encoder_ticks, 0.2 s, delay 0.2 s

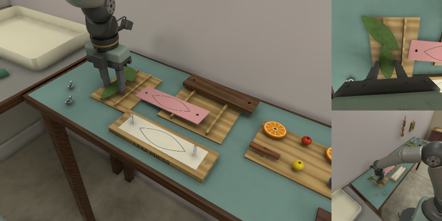R joints -20 26 -12 106 2 46 3, 530 83 25, 4 -5 -100, 10 -99 6, 42. Torso joints 387. Camera 113 -354 455, 63 40 -66, 55 -83 3
1816,2348,1917,3259,2074,2574,2078,42,387

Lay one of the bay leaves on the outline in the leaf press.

1817,2326,1917,3250,2069,2604,2072,41,387
